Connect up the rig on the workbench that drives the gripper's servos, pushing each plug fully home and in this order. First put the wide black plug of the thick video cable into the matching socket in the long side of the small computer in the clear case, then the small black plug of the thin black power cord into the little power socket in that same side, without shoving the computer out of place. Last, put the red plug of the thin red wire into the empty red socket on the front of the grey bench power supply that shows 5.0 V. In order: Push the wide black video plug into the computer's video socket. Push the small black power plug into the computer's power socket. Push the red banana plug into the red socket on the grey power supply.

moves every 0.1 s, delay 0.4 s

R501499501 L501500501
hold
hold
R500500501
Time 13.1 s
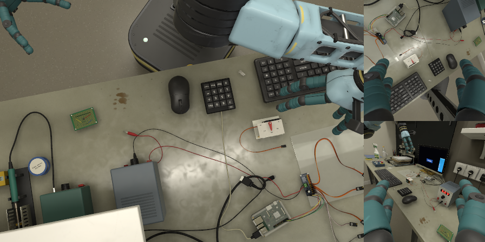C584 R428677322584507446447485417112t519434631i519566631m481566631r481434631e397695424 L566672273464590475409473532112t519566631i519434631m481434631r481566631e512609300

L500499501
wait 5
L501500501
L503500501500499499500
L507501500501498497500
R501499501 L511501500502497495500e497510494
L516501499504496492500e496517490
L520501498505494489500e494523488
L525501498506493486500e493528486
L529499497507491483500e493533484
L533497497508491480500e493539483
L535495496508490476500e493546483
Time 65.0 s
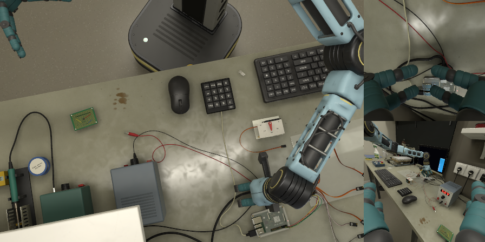C584 R428677322584507446447485417112t519413619i519586621m481586621r481414621e397695424 L549734227486598486598516515017t519517609i519484609m481484609r481516609e590673303

R499499498500501500500 L497498504499503500500t500499500i500502499m500502499r500498499
R498499493500502500500 L493496507499505500500t500498498i500504497m500505497r500495497
R497498485501505500500 L487494513499510499500t500499500i500502499m500502499r500498499e505492501
R496498477501507500500 L482491518498514499500t500498499i500503498m500503498r500497498
R494497468502510500500 L475488525497519498500t500500502i500499502m500498502r500502502
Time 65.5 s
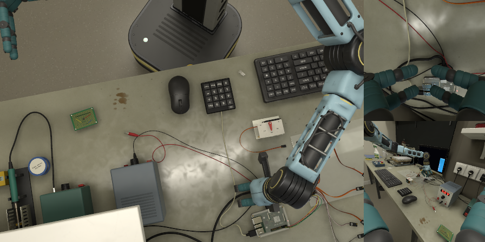C584 R428677322584507445447485417112t519405613i519594613m481594613r481406613e397695424 L549734227486598486598516515017t519517609i519484609m481484609r481516609e590673303

R493496460503512499500 L468486531497524498500t500500501r500502501
R491495452503515499500 L462483538497529498500
R490495445504517499500 L456480543496534498500
R489494440504519499500 L453479546496537498500m500499500
R488494437504520499500 L451478548496538497500
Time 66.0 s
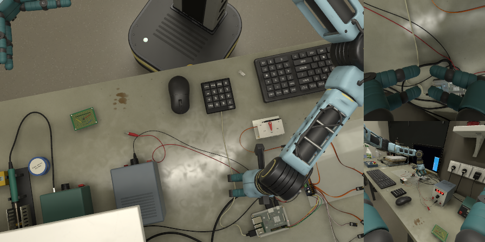C584 R427677314579508440441487420112t519405613i519594613m481594613r481406613e396695420 L543732232486598486599514499013t519515609i519486608m481487608r481514608e592670304

R488493436504520499500 L450478549496538497500
R488493436504520500500 L450478549496539497500
R490493436504520500500 L449478547495539497500
R492494437504519500500 L449478543494539497500
R496494437503518500500 L449480537493538495500
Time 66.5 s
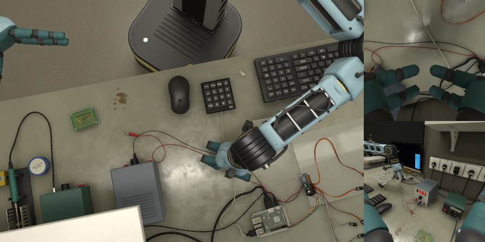C584 R423675291565510425425492434112t519405613i519594613m481594613r481406613e395695407 L525725248484598487589509455014t519515609i519485609m481485609r481515609e594666304

R500494437503517501500 L449481531492537494500
R505495437503516501500 L448483523491536492500
R510495437503514502500 L448484517489535491500
R515496438503513502500 L448485510487534489500
R519497439503511503500e530471448 L449487505485533489500
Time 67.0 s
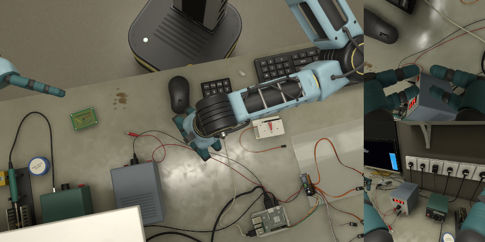C584 R419673266546514412412496453112t519405613i519594613m481594613r481405613e397690389 L506717264483598488556499417014t519515609i519485609m481485609r481515609e587673300

R521497443503510503500 L452488501485530489500
R520497448502509503500 L456490499486527490500
R518498457502508503500 L463491498488523491500
R515498465502507502500 L470493499490519493500
R512498474 L477495499492515495500
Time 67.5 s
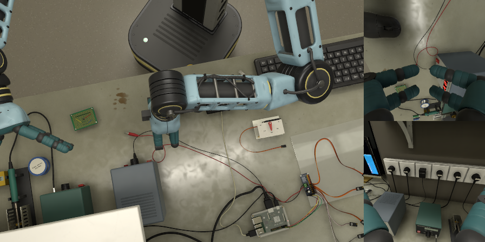C584 R424672241531519407405496468112t519405613i519594613m481594613r481405613e405682369 L487712269489597479513481403014t519515609i519485609m481485609r481515609e567682292

R509499482501504501500 L484496500494510497500
L491497500497506498500
L495498501
R501499500
hold
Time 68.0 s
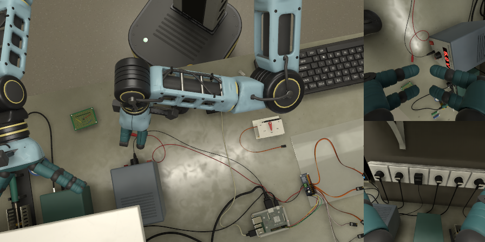C584 R430672226523522405403494475112t519405613i519594613m481594613r481405613e418671355 L474709267493595468483467407014t519515609i519485609m481485609r481515609e551681287

hold
hold
hold
hold
R500499504
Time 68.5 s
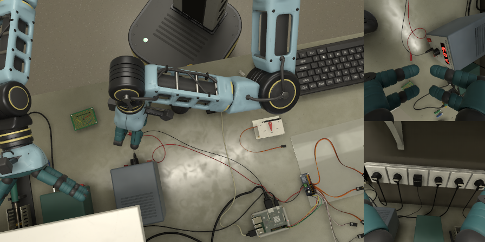C584 R430672223521522405403493477112t519405613i519594613m481594613r481405613e421668352 L472709267493594467479466408014t519515609i519485609m481485609r481515609e549680287

R500498505
hold
hold
hold
hold
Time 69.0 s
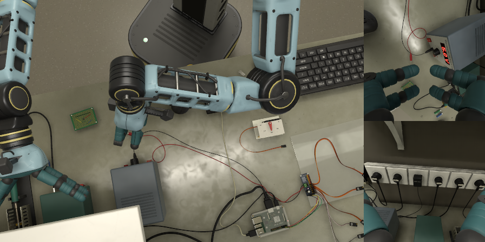C584 R431672223521522405403493477112t519405613i519594613m481594613r481405613e421668352 L472709267493594467479466408014t519515609i519485609m481485609r481515609e549680287

L500500501
R500503503e500502500 L500503501e499505501
R500510503e500509500 L500510501e499512501
R500519503e500518500 L500519502e500520501
R500527502e501525499 L500528501e500526501
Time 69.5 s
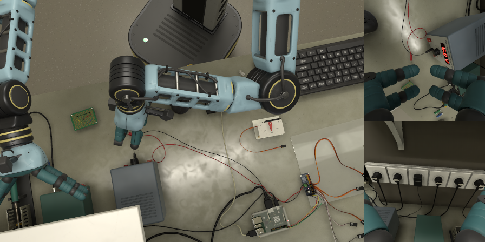C584 R431672224521522405403493477112t519405613i519594613m481594613r481405613e420668353 L472709267493594467479466408014t519515609i519485609m481485609r481515609e549680287

R500533502e502529499 L500533501e501530501
R501533502e502530499 L500533501e501530501
R501529503e501529499 L500529501e500529500
R501527503e501528499 L500527501e499528500
R500526503e501527499 L500526501e499528500
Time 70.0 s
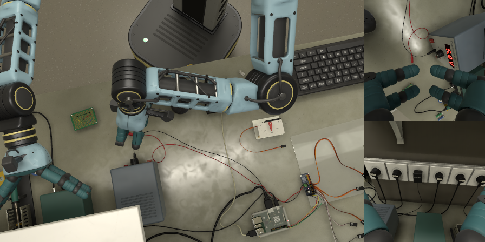C584 R430678224521522405403493477112t519405613i519594613m481594613r481405613e420673353 L472715267493594467479466408014t519515609i519485609m481485609r481515609e549685287

R500527502e501527499 L500527501e499528500
R500527502e501528499 L500528501e499529500
R500527502e501528499 L500528502e499529500
R500527502e501528499 L500528502e499529500
R501527503e501528499 L499527502e499529500
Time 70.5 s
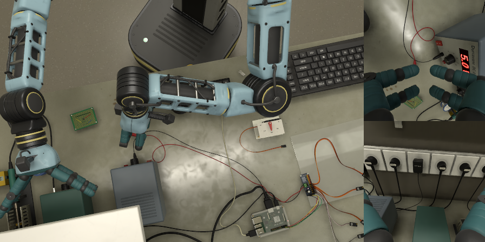C584 R431690224521522405403493477112t519405613i519594613m481594613r481405613e420684353 L472726267493594467479466408014t519515609i519485609m481485609r481515609e549696287

R501524503e500526499 L499524501e499527499
R500518503e500522499 L500518501e498523499
Re500513499 L500510501e498516498
R500503502
hold
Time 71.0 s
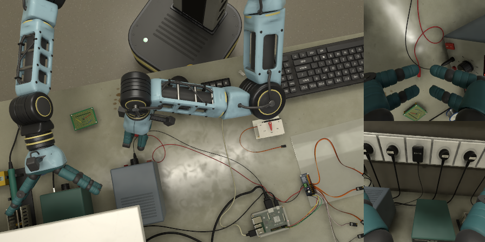C584 R431701224521522405403493477112t519405613i519594613m481594613r481405613e420695353 L472737267493594467479466408014t519515609i519485609m481485609r481515609e549707287

hold
hold
L499504500501501500500
L498508499503501500500
L497515498505502499500
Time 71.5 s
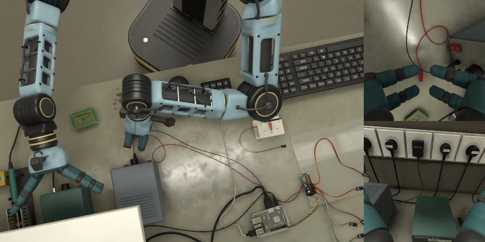C584 R431704224521522405403493477112t519405613i519594613m481594613r481405613e420701353 L472741267492594467479466408014t519515609i519485609m481485609r481515609e549713287

L495521497507502499500
L495522497507502499500
L496521497506502499500
L498517498
L499514500
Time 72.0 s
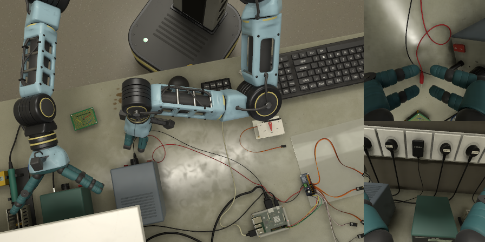C584 R431704224521522405403493477112t519405613i519594613m481594613r481405613e420701353 L471744267493595470478469407014t519515609i519485609m481485609r481515609e549714287

L500509501
L500506501
L500503501
hold
hold
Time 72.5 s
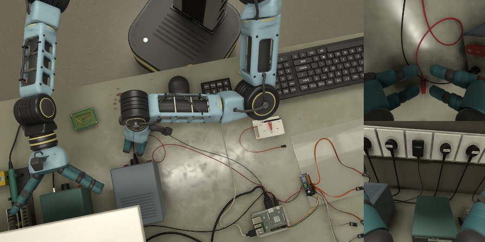C584 R431704224521522405403493477112t519405613i519594613m481594613r481405613e420701353 L470751266493597476476475406014t519515609i519485609m481485609r481515609e548715288

R500500502
Li500499501
Lt500495500i500504501m500504501r500495500
hold
Lt500495500i500504500m500504500
